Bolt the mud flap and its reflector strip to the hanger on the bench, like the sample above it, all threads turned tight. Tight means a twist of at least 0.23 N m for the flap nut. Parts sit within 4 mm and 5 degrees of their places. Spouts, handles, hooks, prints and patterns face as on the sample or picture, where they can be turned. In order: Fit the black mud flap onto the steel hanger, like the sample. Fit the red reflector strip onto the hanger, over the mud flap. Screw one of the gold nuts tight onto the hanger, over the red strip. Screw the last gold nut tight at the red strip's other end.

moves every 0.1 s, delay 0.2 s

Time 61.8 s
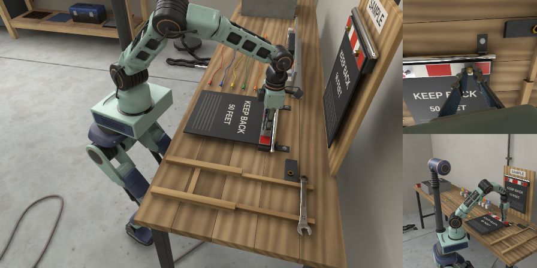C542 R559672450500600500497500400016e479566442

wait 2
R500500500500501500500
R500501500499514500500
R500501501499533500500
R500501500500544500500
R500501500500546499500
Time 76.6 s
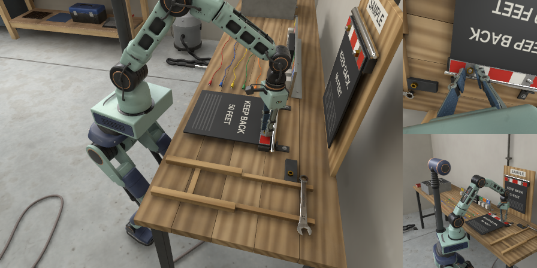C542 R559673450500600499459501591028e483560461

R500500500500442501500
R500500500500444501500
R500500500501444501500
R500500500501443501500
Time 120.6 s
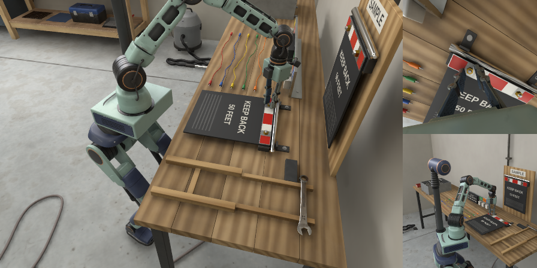C542 R570674494500600499574499432028e491566501

R501500500500443501500
R500500500500443500500
R499499500500444500500e500498489
R500500500500443501500
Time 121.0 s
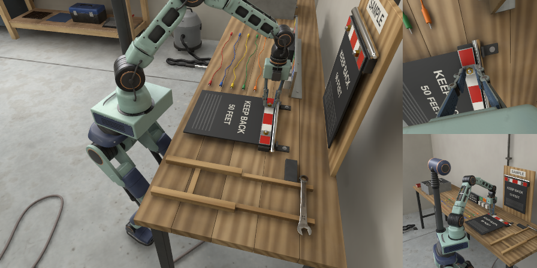C542 R571674494500600499600500501028e492565494

R500500500500443501500
R500500499501443501500
R500500500501444500500
R500501500500443500500
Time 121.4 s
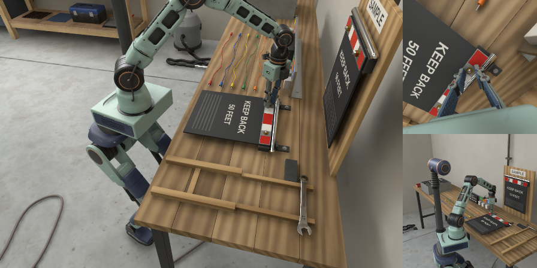C542 R571673494500600499565501576028e492565489

R500500500500443500500
R500500500500444501500
R500500500500443501500
R500500500500443501500
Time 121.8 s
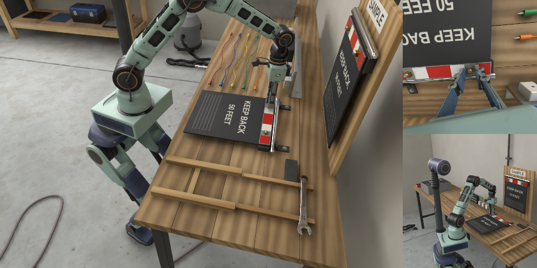C542 R571673494500600499475501597028e492565482

R500500500501443501500
R500500500501443501500
R500500500500443500500
R500500500500443500500
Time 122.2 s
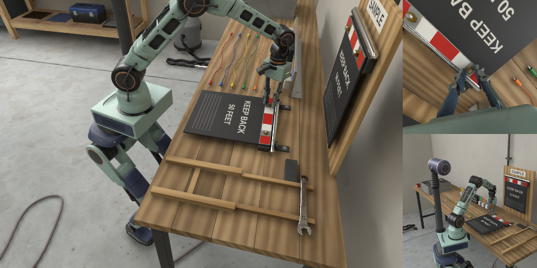C542 R571673494499600500416500554028e493566476

R500500500500443500500
R500500499500443500500
R500500500500443501500
R500500500500443501500
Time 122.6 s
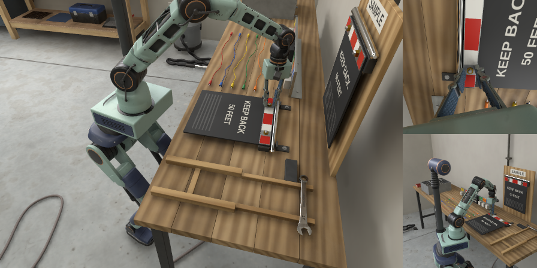C542 R571673494500600499404500472028e494567470

R500501500501443501500
R500500500501443501500
R500500500500444500500
R500500500500447500482
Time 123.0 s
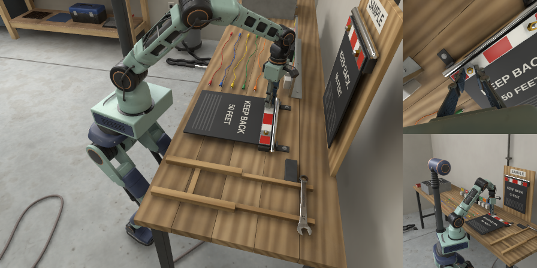C542 R571673494499600500459500409028e495570463

R500500500500465500500
R500500500500484500500
R500500501500494500500
hold
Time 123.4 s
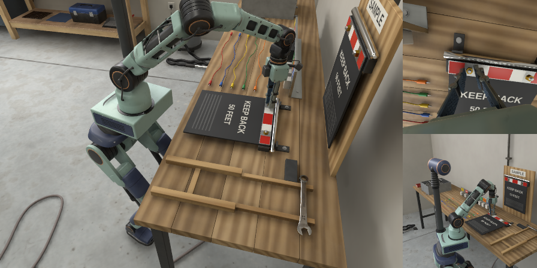C542 R571673494500600500522500402017e496572459

hold
hold
hold
R500500499500524500500
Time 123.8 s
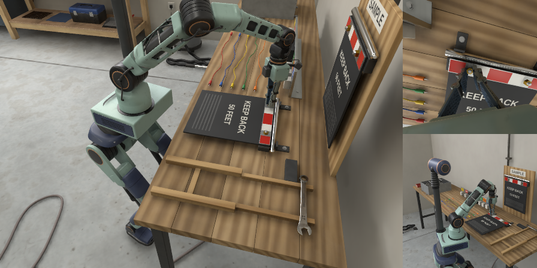C542 R571673494500600500524500403016e496572459

R500500500500547500500
R500500500500556500500
R500500500500557499500
R500500500499556499500
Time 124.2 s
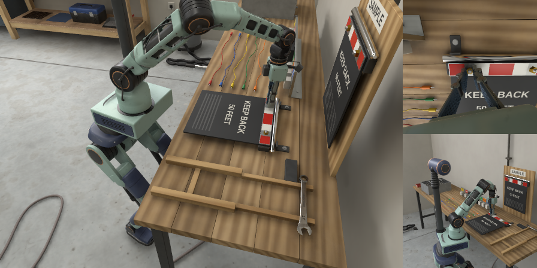C542 R571673494500600500480500402016e495570463

R500500500499557500500
R500500500500556500500
R500500500500557499500
R500500500499557500500
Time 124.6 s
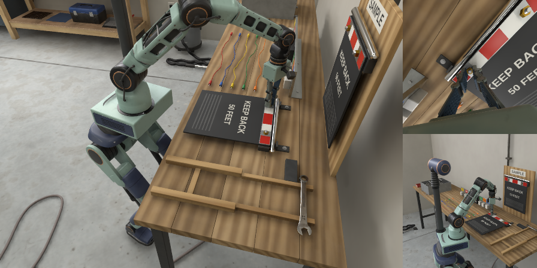C542 R571673494500600500408500460016e494567469

R500500500499556500500
R500500500499557499500
R500500500499557499500
R500500500500557499500
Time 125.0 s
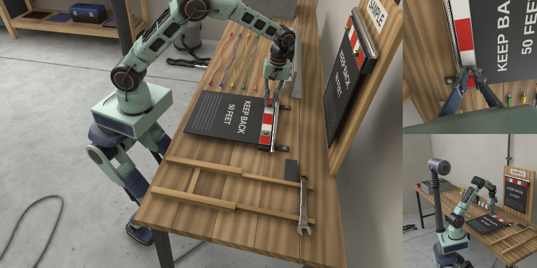C542 R570674494499600500405500532016e493566476

R500500500500557500500
R500500500499557500500
R500500500499557500500
R500500500499556499500
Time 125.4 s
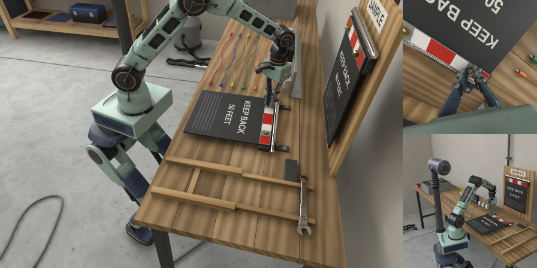C542 R570674494500600500463500593016e493565482

R500500500499556499500
R500500500499556500500
R500500500500556500500
R500500500499556499500
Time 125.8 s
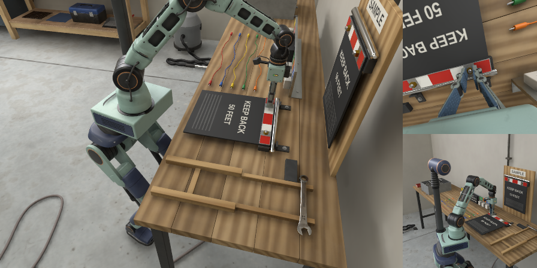C542 R570674494500600500545500589016e492565488

R500500500499557499500
R500500500500557500500
R500500500500557500500
R500500500499556500500
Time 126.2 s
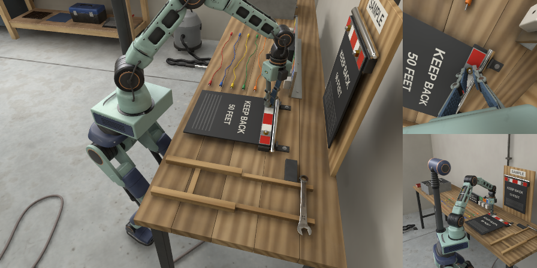C542 R571674494500600500597500525016e492565494

R500500500499556500500
R500500500499556499500
R500500500499556499500e499504520
R500500500499557500500
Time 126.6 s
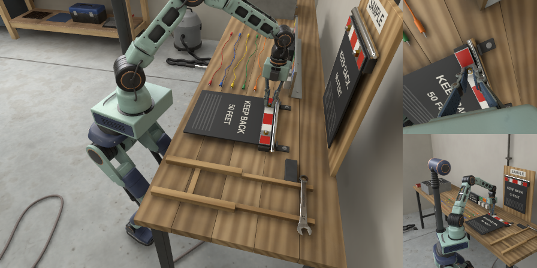C542 R571674494499600500583501444016e492567500

R500501500499554500500
R499500500499544500500
R500500500500498500500
hold
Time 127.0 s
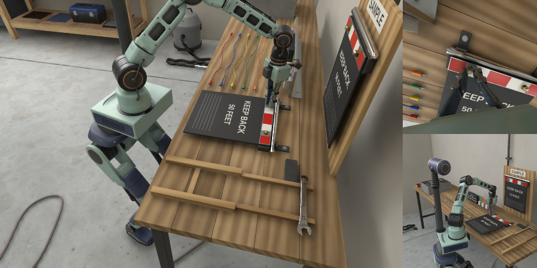C542 R571674493500600500517500402017e491569507

hold
hold
hold
R500500500500502500500
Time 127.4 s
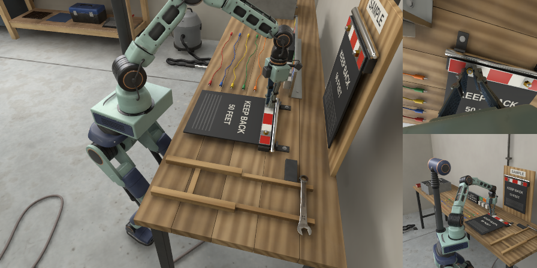C542 R571674493499600500526500404016e492568506

R500500500500504500500
R500500500500505500500
R500500500500505500500
hold
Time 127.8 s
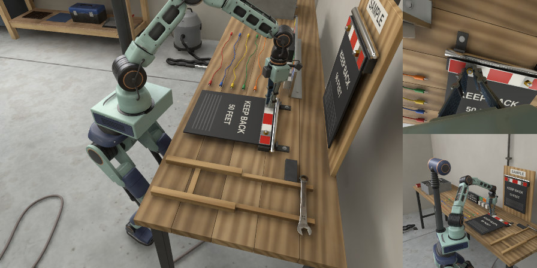C542 R571674493499600500524500403017e492568506

hold
R500500500500502500518
hold
hold
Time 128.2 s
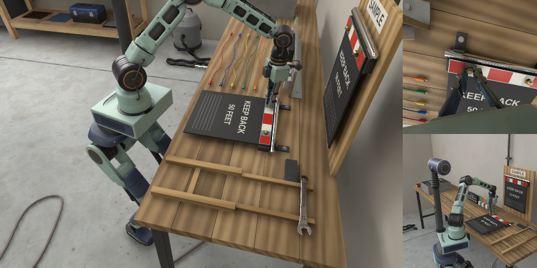C542 R571674493499600500522500402019e492568506

hold
hold
R500497500
R500494500
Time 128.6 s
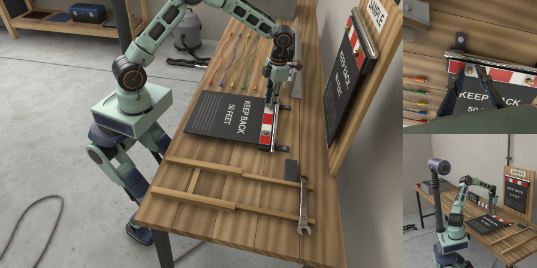C542 R571674493499600500521500402035e492568506

R499488500500499499500
R497483500499499497526
R493475500499499494500
R490469500498499492500
